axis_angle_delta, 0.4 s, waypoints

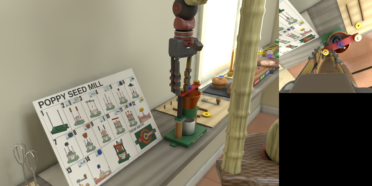R 326 290 230, 0 0 -100, 53 -85 0, 32. Base. Camera -594 388 564, 93 5 -36, 6 -100 -1

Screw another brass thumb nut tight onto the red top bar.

position: 0.0 0.0 0.0; rotation: 0.00 0.00 1.00 53.5
base: 0.0 0.0 0.0
